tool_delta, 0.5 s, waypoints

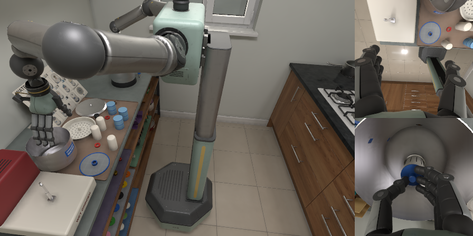R -416 751 1458, -3 100 6, 16 6 -98, 12, tips 0 -17 146, 23 10 146, 0 12 146, -23 10 146. L -406 502 513, 0 100 0, 12 0 99, 126, tips 0 76 145, 23 -74 147, 0 -74 147, -23 -74 147. Base. Camera 1723, 2 66 75, 100 -3 0

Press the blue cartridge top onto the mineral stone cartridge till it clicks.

R501501510500500500488t500523490i500491497m500488496r500491496 L502500500500500500500 B500500500
